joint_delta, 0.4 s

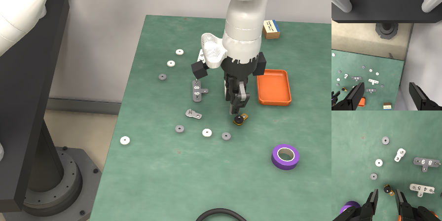R joints 18 58 60 49 -47 92 -153, 695 -345 86, -1 0 -100, -7 100 0, 36. L joints 39 31 0 41 0 108 141, 460 1 323, 0 0 -100, 0 100 0, 85. Camera 543 -953 730, 0 67 -74, 100 -3 -3

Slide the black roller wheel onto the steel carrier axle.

R483532490462481492491500 L500501500499500501500500
